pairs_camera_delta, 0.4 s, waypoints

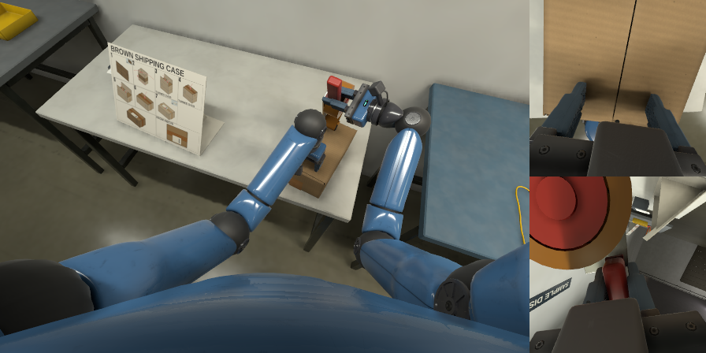R 186 -230 690, -75 -45 47, -48 87 7, 26. L 134 -52 796, 11 32 94, 84 48 -26, 78. Base. Head 0 61. Camera 1582, 0 -48 -88

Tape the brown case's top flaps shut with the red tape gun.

R: position x=-22 y=+31 z=-14 rotation rx=-2.8 ry=-1.5 rz=+0.3 grip=-26 | L: position x=-6 y=-8 z=-8 rotation rx=-3.8 ry=+5.3 rz=-0.9 grip=-28 | base forward=+0 left=+0 turn_left=+0.0 | head pan=+0.1 tilt=+0.0
